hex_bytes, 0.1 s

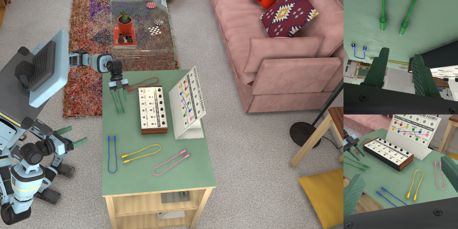R -317 1238 772, 70 27 66, 71 -29 -64, 110. L -170 1533 1207, 24 68 -69, 95 -1 33, 34. Base. Camera 2350, 7 81 59, 100 -8 0

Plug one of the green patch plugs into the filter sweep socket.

8008008008008008000008017F681280E80E7F3B0D800800800
